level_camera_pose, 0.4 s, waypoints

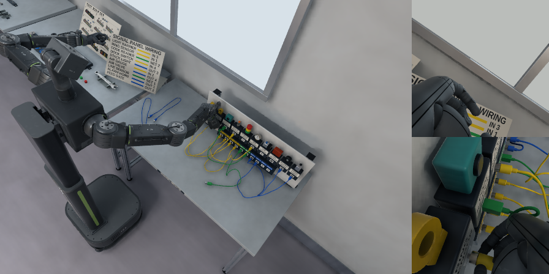R 213 1247 1064, 2 73 68, 57 55 -61, 1, tips 11 29 89, 15 49 93, 6 38 53, -9 36 47, -18 35 43. L -465 1000 1413, 96 26 -12, -13 0 -99, 15, tips 14 -21 90, 14 -59 92, 5 -37 62, -9 -34 55, -18 -33 50. Base. Camera 1390, 10 79 60, 99 -13 0
R553812516502573568557555439001t500500500i500500500m500500500r500500500l500500500 L384750603596526488487500401015t500500500i500500500m500500500r500500500l500500500 B500500500

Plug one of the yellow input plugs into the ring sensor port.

R554811517502573568558555439000t506513493i504483489r500499500l501499500 L384750604596526488487500401014t500501500l501500500
